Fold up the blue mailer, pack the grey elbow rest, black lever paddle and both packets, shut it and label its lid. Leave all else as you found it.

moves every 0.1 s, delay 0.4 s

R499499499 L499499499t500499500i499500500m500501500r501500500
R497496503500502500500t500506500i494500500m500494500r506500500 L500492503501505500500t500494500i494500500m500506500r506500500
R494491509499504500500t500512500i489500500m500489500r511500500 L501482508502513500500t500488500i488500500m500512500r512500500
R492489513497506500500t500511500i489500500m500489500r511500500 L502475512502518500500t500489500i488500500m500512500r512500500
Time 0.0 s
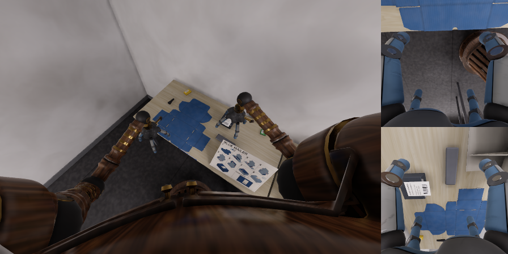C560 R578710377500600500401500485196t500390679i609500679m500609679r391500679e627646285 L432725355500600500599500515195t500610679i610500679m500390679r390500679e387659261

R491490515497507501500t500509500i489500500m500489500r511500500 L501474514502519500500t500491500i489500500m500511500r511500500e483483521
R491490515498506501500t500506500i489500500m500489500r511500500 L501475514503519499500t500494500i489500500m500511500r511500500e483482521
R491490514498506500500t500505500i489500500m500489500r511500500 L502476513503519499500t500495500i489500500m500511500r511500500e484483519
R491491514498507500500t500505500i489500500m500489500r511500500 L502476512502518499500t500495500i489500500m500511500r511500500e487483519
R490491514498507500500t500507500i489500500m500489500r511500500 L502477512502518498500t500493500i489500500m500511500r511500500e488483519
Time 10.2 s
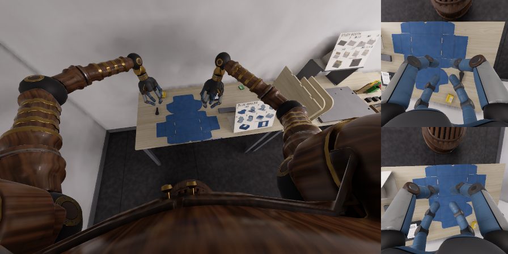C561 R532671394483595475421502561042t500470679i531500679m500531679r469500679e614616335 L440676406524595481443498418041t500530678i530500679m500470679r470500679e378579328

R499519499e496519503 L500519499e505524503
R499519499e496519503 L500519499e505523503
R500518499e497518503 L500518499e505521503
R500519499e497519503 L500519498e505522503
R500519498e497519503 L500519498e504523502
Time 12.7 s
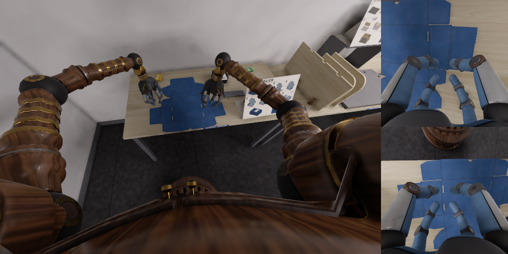C561 R532670394483595475421502561042t500470679i531500679m500531679r469500679e614616335 L440676406524595481443498418041t500530678i530500679m500470679r470500679e377578329

R506510520 L501511508
R512519540 L503521516
R514522548 L504526519
R513522548e475486522 L503526517
R514521546e472485523 L501527510501501501500
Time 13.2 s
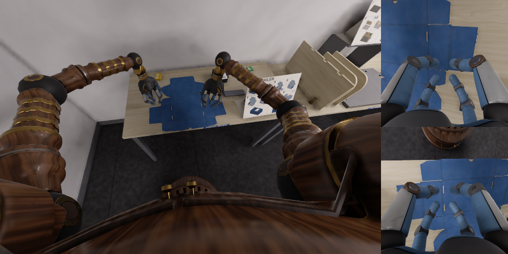C561 R532671396483595475421502561042t500470679i531500679m500531679r469500679e613616337 L440676406524595481443498418041t500530678i530500679m500470679r470500679e379580330

R513522544e467486521 L500527504
R510530533502501500500 L500521501
R506536521 L499514499
R503530509 L500509499
R501518502 L500507498
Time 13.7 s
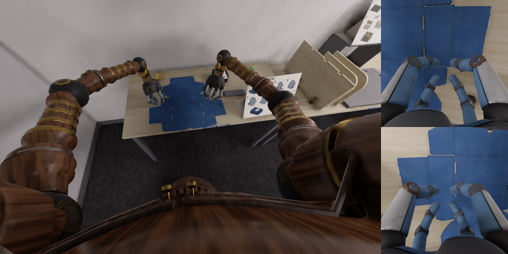C561 R539682419483595474421502561042t500470679i531500679m500531679r469500679e602610345 L441689414524595480442498419041t500530678i530500679m500470679r470500679e390588334

R500509499 L501506497r497500502
R499506498 Lr495499503
Rr494500503 Lr493499503
Lm500499501r493499504
R498504496r492501504 L502504496r491499504
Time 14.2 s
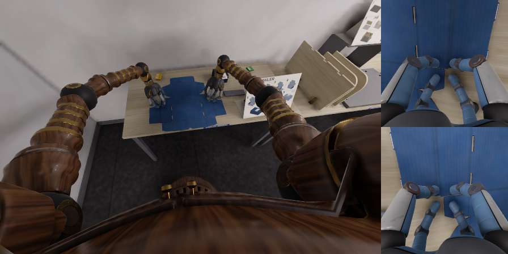C561 R542696430482595475421502562042t500470679i531500679m500531679r473500677e590610350 L441697415523595482442499419041t500530678i530500679m500470679r473500677e394592335

R496503491r491501504 L506503492r490499505
R492501484r490501505 L510501487r490499505e499499500
R490500478m499501500r490500505 L508501480r490500505e491498496
R489501475r490500505 L501501476r490501505e485500492
R489502473m500500499r491499504 L494501474r490502505e481502489
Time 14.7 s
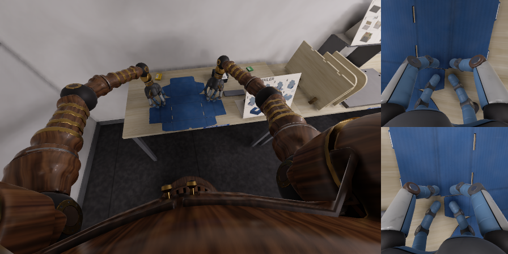C560 R542697431483596476421501562041t500470679i531500679m500530679r473500677e590611351 L441697416523596482442499418041t500530678i530500679m500470679r473500677e394593335

R488503472m501500500e508510491 L491502474r490504504e480502488
R487504472r494498503e506509491 L489503473r490504504e480502487
R487504472 L489503473r490505504e481502486
R487504472r496498502 L489503473r490506504e482502487
R488505472 L489503473r490507504e482502486
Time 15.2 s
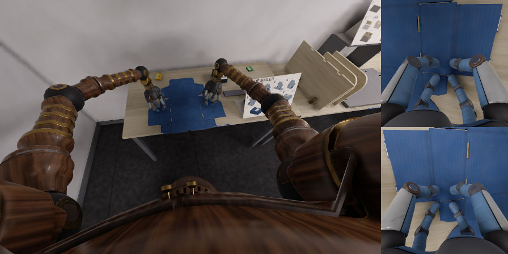C561 R537695420483596477421501562042t500470679i531500679m500531678r468501679e598615345 L442696406523596482442499419042t500530678i530500679m500469679r470497679e385590331

R488505472r497498502 L489503473e483502486
R488504472 L489503473r490506504e484502486
R488504472r497498502 L489503473r490506504e484502485
R489504474 L489503474r490506504e486502487
R492504482 L493503482
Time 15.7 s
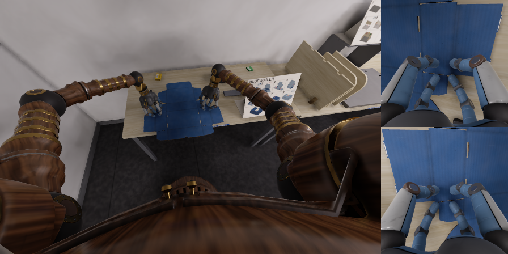C560 R531696406483596477421501562042t500469679i531500679m500531679r468500679e605622338 L436696391523596483442499419042t500531678i530500679m500469679r470498679e369588321

Rr497499502
hold
Lr490506503
R499500496 L500502497t500503500i503500500m500497499r487505503
R499484489499502502500 L500493497t500509500i509500500m500492500r480505503
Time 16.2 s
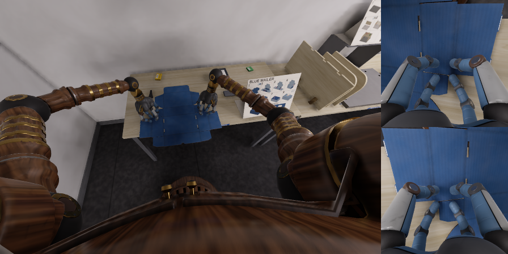C560 R527696397483596477421501562042t500469679i531500679m500531679r469500679e607626334 L432696383523596483442499419042t500531678i530500679m500469679r469500679e362586315

R499468482500505505500 L501483497t500514500i514500500m500486500r472505502
R501471472502510508500r501500499 L507480498501500501500t500513500i514500500m500486500r473502500
R502486463502513510500r503501498e524525457 L516483498503500503500r495496498e506486510
R501495459502514511500e520531448 L523491499503500505500r507495498
R501496461502514511500e514534442 L524498500504501505500
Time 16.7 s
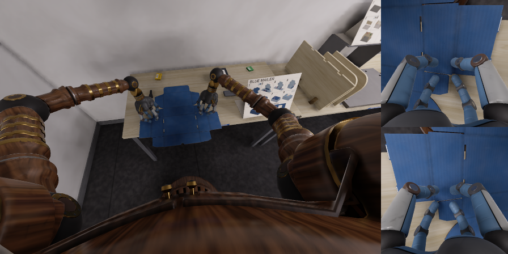C561 R527691393481595477423500564042t500470679i531500679m500531679r466499681e609626332 L432694382523595482442499419052t500536678i535500679m500465679r458504681e362586314

R500497463502513511500e508533442 L524502500504501505500r507498499
R500497465502512510500e508524446 L521501500504500505500
R499497466501512510500e514512450 L521500499504501504500
R498498466501512510500e520502453 L521501499504501504500
R495500465500511511500e522497454 L523502499504501505500
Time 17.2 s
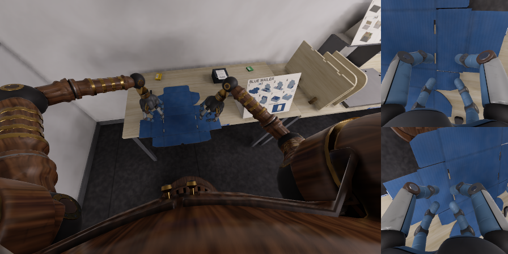C560 R526684373457590491445481581042t500470679i531500679m500531679r469500679e621643300 L443689382515598488441499419074t500547678i547500679m500453679r451500679e366578321

R491501465498511513500e522493456 L524501499504501505500
R488503466497511514500e522490460 L524502499504500505500
R486506467496510515500e521487465 L523505499504500505500
R484507469496510515500e519485469 L519509499504501504500
R483507469496510515500e518484472 L511514500
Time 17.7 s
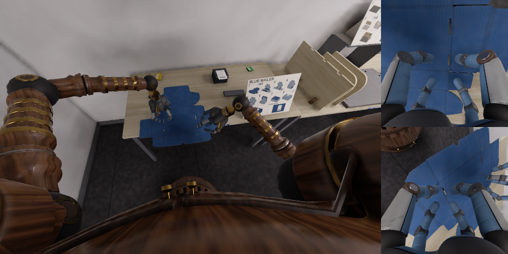C560 R524683357441580504467471590042t500470679i531500679m500531679r469500679e629647277 L454690383507600494440499420074t500547678i547500679m500453679r452500679e373576327

R483507469496509515500e517483476 L504516499501500501500
R483507469496509515500e515483479 L500512499
R483513471496509514500e514483489 L500507499
R485526476497507512500e514484508 L499505499
R487532490498505508500e512486532 L499507499
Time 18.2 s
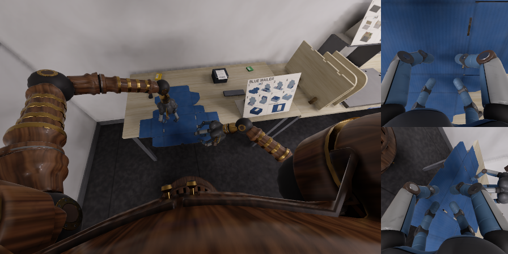C560 R513686339421560515497472596042t500470679i531500679m500531679r469500679e641638254 L463696383500600500440500420074t500547678i547500679m500453679r452500679e384578334

R489527512e502497541 L499510499
R490519525499500501500 L499511499r501499501
R494510518 Lm500500501r501499500
L498511498t500496499i494499499m500506499r507499499
Lt500491498i488499497m500512497r513499497
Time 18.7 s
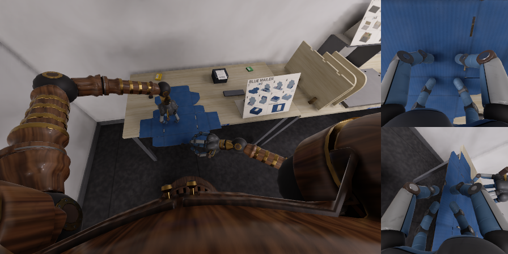C560 R505697333414545522514478597042t500470679i531500679m500531679r469499679e646632261 L463697384500600500440500420074t500547678i547501678m500453678r452501678e385579335

R500499499 Lt500488496i483499495m500516495r517499495
R499497500500500498500 Lt500489497i488500496
R497489500499500495500 Lt500493499i496500499m500504499r504500499
R497482500498500492500 Lt500506504i514500505m500484505r486500505
R497478501498500490500e497503503 Lt500509504m500480506
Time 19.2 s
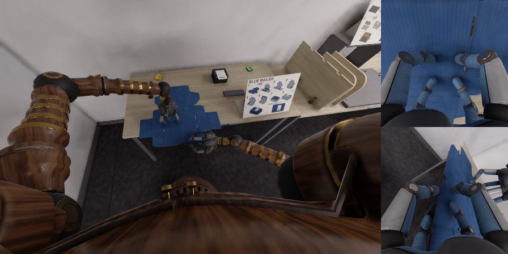C560 R503699338413545522513479597042t500470679i531500679m500531679r469500679e644633266 L463698384499600499440499420066t500545677i540500676m500460676r460500676e385579335

R497482502498500491500e498500512 Lt500510505i515500505m500478507r485500505
R498491501r504501499 Lt500509504i513499504m500480506r487499504
Rr506501498 Lt500510504i513499504m500482505r487499503
R499500499r507501498 L499500499500500500500i513499504m500482505r488499503
Rr508501497 L499500499t500510504m500483505r489499503
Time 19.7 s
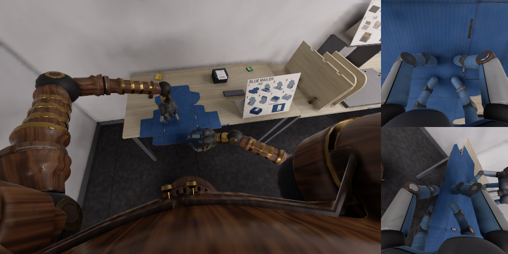C560 R502692338420557520510480597042t500470679i531500679m500531679r465499680e643634267 L463698384499600499440498420064t500543677i540501676m500459676r460501677e386579335

Rr508502497 Lt500507502i510499503r499500501
R499498499 Li508499502m500493502r505500499
Rr507502497 Lt500504500m500496501
Rr508502497 Lt500503500i506499501m500498500r504500499
R499498500 Lt500502500i505499501m501500500
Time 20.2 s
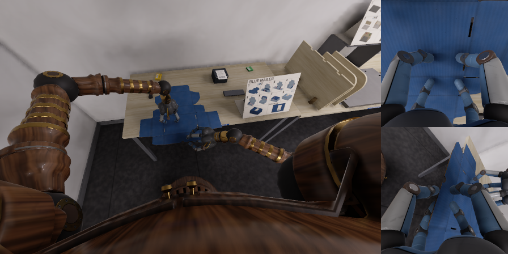C560 R502692338421557520511480598042t500470679i531500679m500531679r467499680e643634266 L463696384499600499440498420084t500550680i549500679m500446680r446500680e385579335

R496489504499499495500e499497520 L499510496501500500500t500501500m500502500
R493478508499498488500e496496538 L498516495t500500499m500503500
R491474515499498484500r508502497 L498518495501501500500t500499500i504499501m500505499
R490477521499498483500 L497517495t500498500i503499501m500506499
R490482526499497483500r509502496e469512553 Lt500497500m501508499
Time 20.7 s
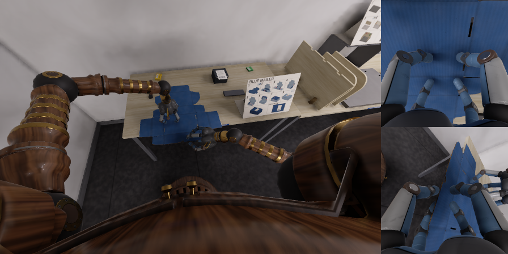C560 R502691338421558520510481598042t500470679i531500679m500531679r468500679e643634266 L463696384500600499440499420087t500551680i550500679m500445681r452500679e385579334

R489486529499497482500e458520548 Lt500497500m501510499
R489493531498497482500r509504496e450524544 Lt500496501i502500502m502512500r501501500
R490500532498497482500e447521541 Lt500495501m502512500
R491507530498497483500r507506497e450515538 Lt500495500i501500502m501512499
R491513527499497483500e460501541 L498516496t500495500i501501501
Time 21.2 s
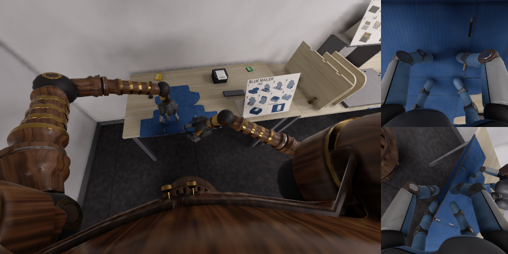C560 R498681350443581514499483598042t500470679i531500679m500531679r469497679e630639295 L463697384500600501439501421086t500551679i550499679m499445679r452499679e384580334

R494507515r501507500 Lt500494499m501509499
R499495500502501501500r498507501 Li500503501
R505485487503503510500r496507502 Lt500494499
R508479478503503514500r495505503e531501466 Li499503501m500502500
R509477471503503516500r494504503e545484471 Lt500494499i499504501m500499500
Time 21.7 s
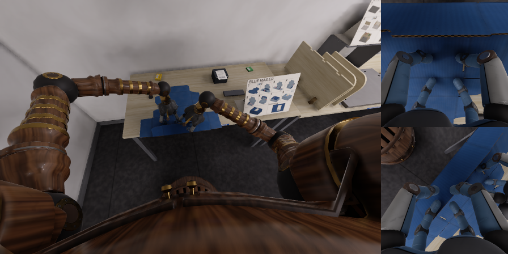C560 R495684363467594507489489599042t500470679i531500679m500531679r477499675e609643314 L463697384500600499439499421073t500549680i549498679m500456678r453499678e385580334

R510478465502502516500r494502502e555472471 Li499504502
R507484470501501512500r495500502e542476477 Li498505502m500497501
R503493485500500506500r498496501e520487489 Lm500496501r501501501
R500499496r500496500 L497515496501500500500i498505502m500495501
Lt500499500m500494501
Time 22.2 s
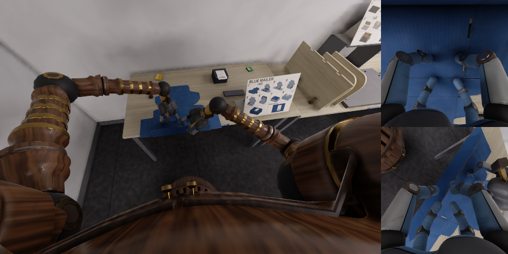C560 R498674353448584514498482598042t500470679i531500679m500531679r472505678e622643301 L463697384500600499439499421069t500547679i549498678m501459678r452499678e385580335

R499500500499500500500 Lt500501500m500494501r502501502
R499500499r500499500
R501500500500500499500 L497510497t500504500i500506502m499493501r500501502
R510498506499499496500 L496492497500500499500t500511501i507505502m499487501r493500502
R518497512499498492500 L493474499499499496500t500515500i513505501m500486500r486500501e486486494
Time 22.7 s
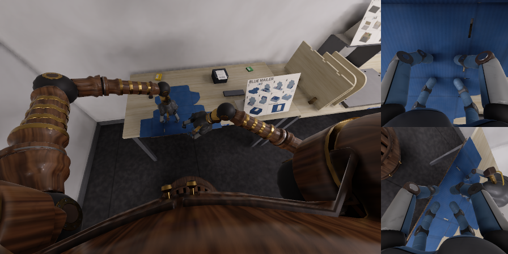C560 R499671348441580515500482598042t500470679i531500679m500531679r469501679e633636295 L463697384501600500440500420069t500544678i548499679m500455678r452500678e384580334

R521496513499498490500 L488468505499498490500t500511500i512499499m500491499r488500499
R521495512499498490500 L484475508499497485500i506497499m500497500r494499499
R521496512499499491500 L482485510498496482500i501496499
R522497513499499491500 L482489511498496482500m500501500
R522497513499498490500 L482491512498496482500
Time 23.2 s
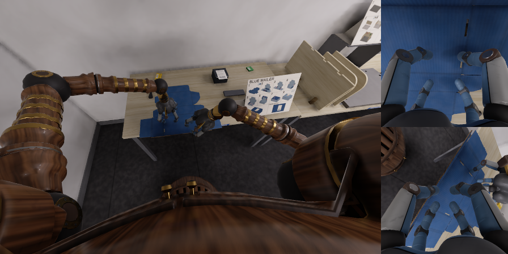C561 R505671350448584513497483599042t500470679i531500679m500531679r469500679e634633297 L462690383505600499441503420096t500557679i557504680m500441679r443501680e381577331

R522497513499498490500 L482492512499496482500e480525475
R522499513499499491500e504479517 L483492511499496482500
R523500512500500491500 L483491511498496482500
R523501511502500492500 L483491510498496482500
R523502510503499492500 L483492510499496482500
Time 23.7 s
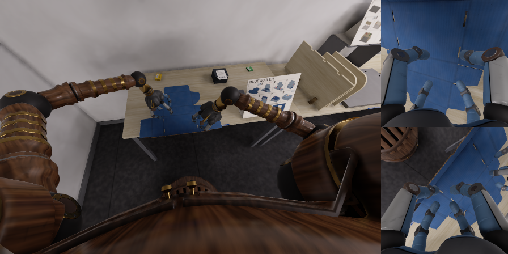C560 R518669358463592509491486599042t500470679i531500679m500531679r469500679e638622308 L454683390537593497450517415100t500560679i559500679m500440679r440500679e364584317

R524504510504500492500 L483492511499496483500
R524506509504501492500 L483492511498496483500
R524507508505501493500 L484492510498497482500e509524495
R524507509506501494500 L484492510498496482500
R523507508506501494500e507492496 L485492511498496483500
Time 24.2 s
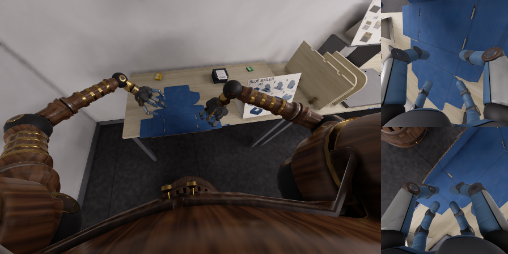C560 R533670365479597512488485598042t500470679i531500679m500531679r469500679e642611312 L444677397568573499466530411100t500560679i559500679m500441679r440500679e358602303

R522509507506501493500e507494496 L485493510498496483500
R520514506506501494500e504498495 L485492510499496483500
R516518505505501495500 L485492511499496482500
R511522502 L485493511498496482500
R505524501501500499500 L486497510498496484500
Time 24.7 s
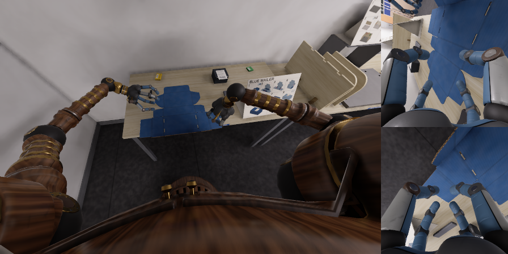C560 R545674370490597521487477597042t500470679i531500679m500531679r469500679e645608310 L437672403587550501481535408100t500560679i559500679m500441679r440500679e362612301

R502522500 L490509507499497488500
R500519499 L494521504499499493500
R500516498 L497524502499499495500
R500509499 L500513500
R500502499
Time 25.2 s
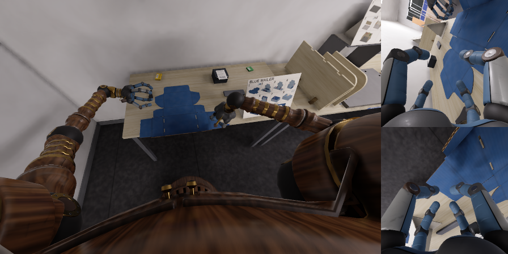C560 R551685373496596527487473595042t500470679i531500679m500531679r469500679e647610306 L429668410598520507500535406100t500560679i559500679m500441679r440500679e372620305

L500499498
hold
hold
hold
hold
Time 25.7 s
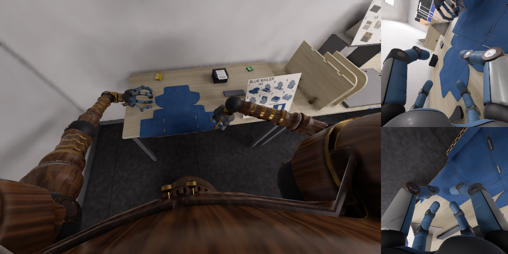C560 R551691372496596527487473595042t500470679i531500679m500531679r469500679e646613304 L427676411599514508503534406100t500560679i559500679m500441679r440500679e383622313

L501498497
L501497497
hold
hold
L501499498t500505500i505500500r495500500
Lt500513500i517500501r483500501
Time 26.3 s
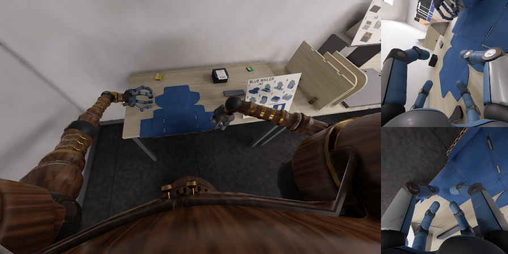C560 R551691373496596527487473595042t500470679i531500679m500531679r469500679e646613304 L427676411599514508503534406100t500560679i559500679m500441679r440500679e382622313

Li517500501r483500501
Li517500500r483500500
Lt500502500i517500499r483500499
Li517500498r484500498
Li517500498r487500499
Li517500496r490500499
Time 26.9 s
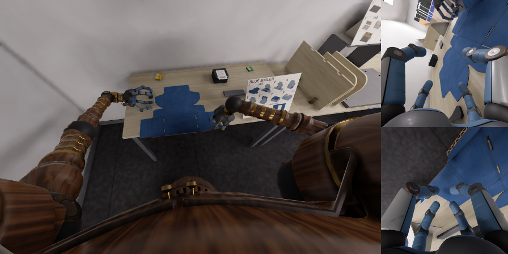C560 R551691373496596527487473595042t500470679i531500679m500531679r469500679e645613304 L428676411599514508503534406110t500570679i572500680m500441679r427500680e382622313

Li517500496
Li517500495
Li517500494
Li516500493
Li516500492
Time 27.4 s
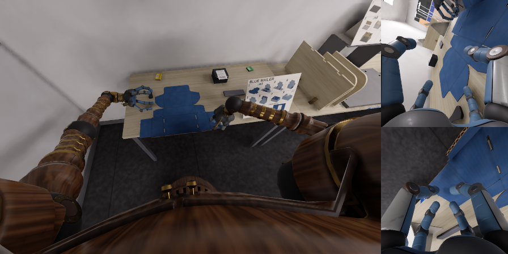C560 R551691373496596527487473595042t500470679i531500679m500531679r469500679e646613304 L428676411599514508503534406112t500572679i597500678m500441679r406500679e382622313

R500501499 Li513500494
R500508499e498501503 Li509500496
R500515499 Li506500497
R500514499 Li506500497
R500509499 Li506500497
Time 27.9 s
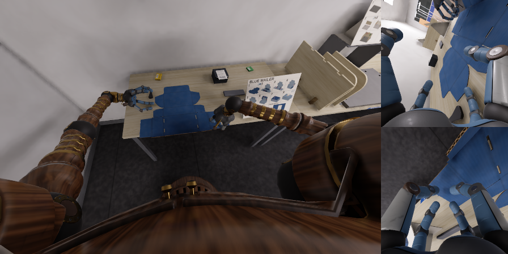C560 R551691373496596527487473595042t500470679i531500679m500531679r469500679e645613304 L428676411599514508503534406112t500572679i624500668m500441679r403500679e382622313

R500507500t500497501
Rt500496502 Lt500499500i505500497
R500504501t500495503 Lt500499500i505500498
Rt500494503 Lt500501500i504500498
Rt500494503 Lt500501500
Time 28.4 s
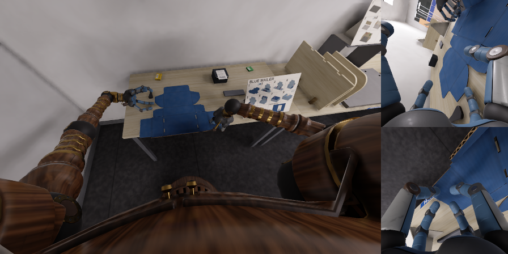C560 R551696373496596527487473595039t500473677i531500679m500531679r469500679e645615304 L428675411599514508503534406112t500572679i635500663m500441679r403500679e382622313

Rt500493504
Ri500501500 L503499499
Rt500493504 L515498501
Rt500492503 L528497503
Rt500492503 L534497503
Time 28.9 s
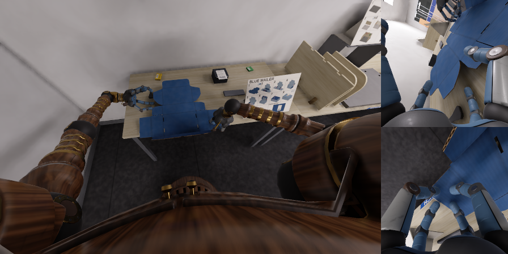C560 R551696373496596526487473595040t500472677i531499679m500531679r469500679e645615304 L428676411599514508503534406112t500572679i640500661m500441679r403500679e383622313

L534498504
Rt500491504 L533497504
Ri500502500 L531497504
R500499499 L519498502
R500494499t500491504 L506499500
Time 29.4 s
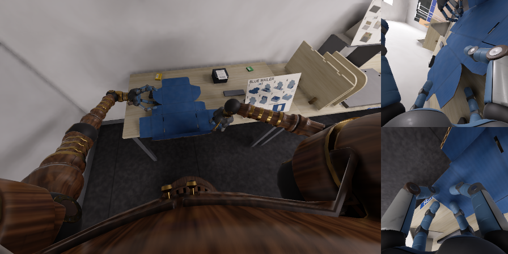C560 R551696373496596526486473595041t500471678i530499679m500531679r469500679e645614304 L440675413599514508503534406112t500572679i640500661m500441679r403500679e384626311

R499488499t500492503i501500500
R499484499i500499500
R500488499t500504498 Lr499501501
R500495499t500507497
Lr500501501
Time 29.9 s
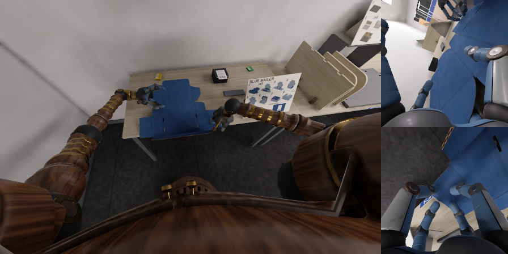C560 R551695373496596526487473595046t500466681i530501679m500531679r469500679e645614304 L450675414599514508503534406112t500572679i640500661m500441679r403500679e385628311

Lr502500501
R499496499t500499499i503500500m500503500r497500500 Lr503500500
R496479500500497499500t500492499i509500500m500508500r492500500 Lr504499499
R492463501500493498500t500487500i514500500m500513500r486500500e499477521 Lr502498499
R487469503499488497500t500484500i517500500m500517500r483500500 Lr500498498
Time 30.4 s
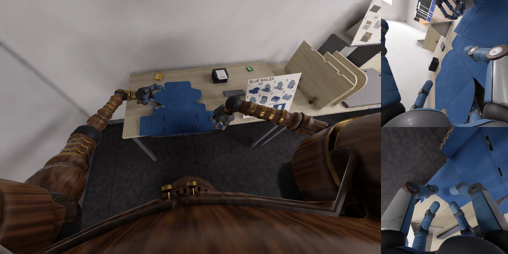C560 R551691373496596527487473595043t500468679i531500679m500531679r469500679e645613304 L450674414599514508503534406112t500572679i640500661m500441679r401501679e385628310

R483483505498484496500t500483500i518500500m500518500r482500500 Lr497498499
R480490505497483495500t500484500i517500500m500517500r483500500 Lr496499499
R480491505497483495500 Lr495500500
R480491505498483496500 Lr498502502
R479491505498483496500 Lr502503503
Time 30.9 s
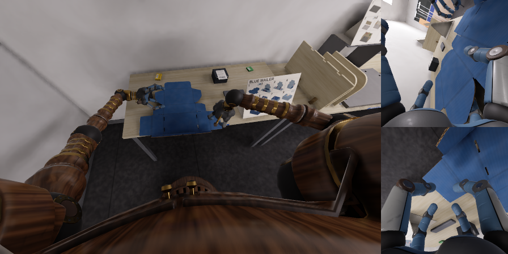C560 R548680373496596526476474593067t500456679i543500679m500543679r457500679e645605311 L450675414599514508503534406112t500572679i640500661m500441679r405499678e386628311

R474494503497483496500e476483533 Lr505504503
R466496501496483496500 Lr508503502
R458501498496486497500 Lr508501501
R451505495496490498500 Lr502497499
R449508493496492499500e452509530 Lr496495497
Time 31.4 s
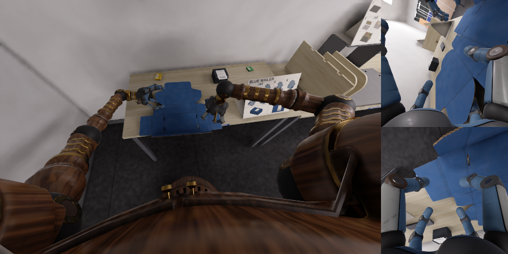C561 R536675377497598519442483580100t500440679i560500679m500559679r440500679e634594331 L450675414599514508503534406112t500572679i640500661m500441679r401501680e385628310

R449508492496493499500e451507528 Lr494493496
R450510492496494499500e451508524 Lr493494496
R452514494496495499500e451511519 Lr493497497
R459524497496496500500e456516512 Lr494501499
R468533499496497500500e463520506 Lr500506502
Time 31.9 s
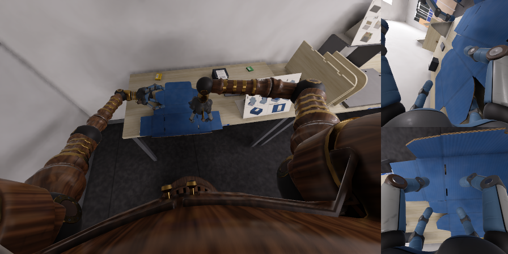C561 R511677375499599510425492566100t500440679i560500679m500560679r440500679e611596348 L450675414599514508503534406112t500572679i640500661m500441679r405499679e386628310

R481535500e476519501 Lr506510504
R493531500e488516497 Lr506511504
R500523500 Lr508509504
R502515499 L502498498r510502503
R502509499500500500500i500500501 Lr512493502
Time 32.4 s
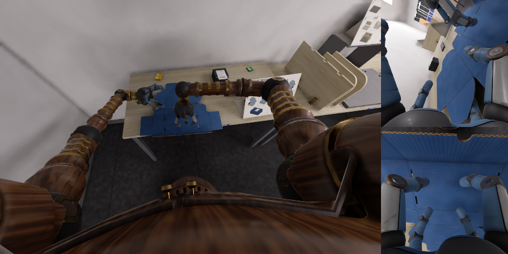C561 R489690373500600502420499560100t500440679i560500679m500560679r440500679e589604354 L450675414599514508503534406112t500572679i640500661m500441679r397499677e386628310

Lr507488501
L501499500500500499500r501488499
Rm500501501 Lr497488497
Ri500499502 L501498499r494490495
Lr494496496
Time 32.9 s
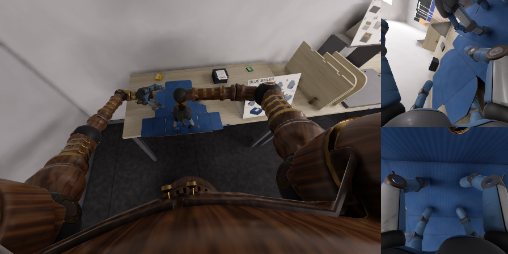C560 R487697374500600501420499560100t500440679i560500678m500559678r440500679e588607354 L450675414599514508503534406112t500572679i640500661m500441679r406505680e386628311

Lr496503498
Rm500502501r501500501 Lr501511501
Lr507511504
Ri501499502 Lr506512504
Rt500501501 Lr506510504
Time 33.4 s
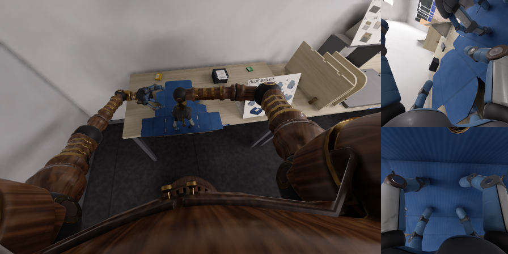C560 R487697374500600501420499560100t500440679i560500678m500559679r440500679e588607354 L450675414599513508503534406112t500572679i640500661m500441679r399492676e386628311

R503509499r501501500 Lr507505504
Rm500503500 Lr510497504
Lr512488503
Lr507488501
Lr500488498
